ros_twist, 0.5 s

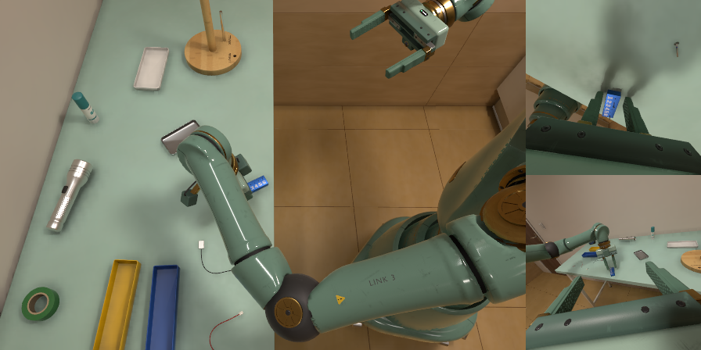R 422 17 243, 37 90 -25, 92 -39 -4, 110. L 496 330 23, -10 -26 -96, 93 -37 0, 36. Camera 232 554 748, 31 -34 -89, -75 -66 -1

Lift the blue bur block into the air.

right_twist: {linear: {x: 0.000, y: 0.000, z: 0.000}, angular: {x: 0.00, y: 0.00, z: 0.00}}
right_gripper: {position: 0.110}
left_twist: {linear: {x: -0.001, y: -0.001, z: -0.012}, angular: {x: 0.00, y: -0.01, z: 0.00}}
left_gripper: {position: 0.036}
